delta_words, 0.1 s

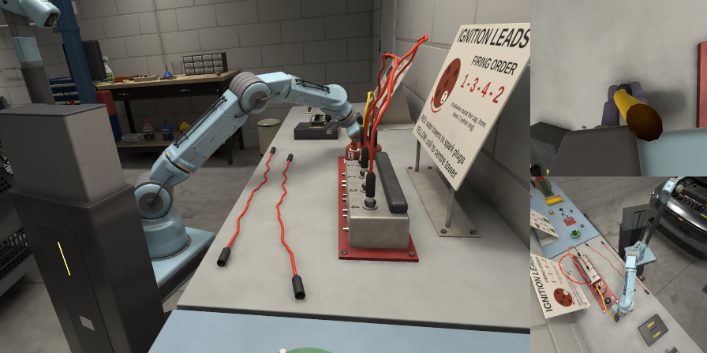R 322 370 1226, 59 80 12, -10 22 -97, 16. Base. Camera 409, -3 37 93, 100 9 0

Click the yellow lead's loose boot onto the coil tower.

R left 8 up 41 near 9 tipnear 2 ccw 1 tipright 1 close 16 B500500500
